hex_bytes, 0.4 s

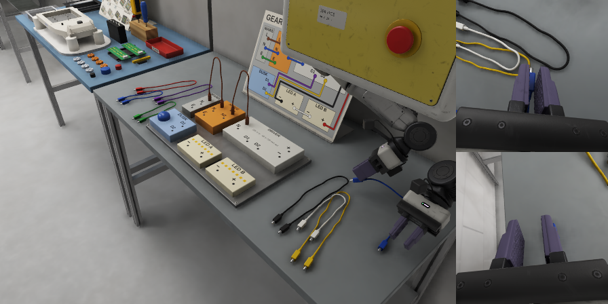R 386 661 516, -67 54 -51, -60 0 80, 26. L 351 650 728, -71 70 2, 42 41 81, 11. Base. Camera 714, -1 62 79, 100 1 0

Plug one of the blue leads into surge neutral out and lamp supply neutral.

7589238938379067E8BA6800800800800800800FFF800800800
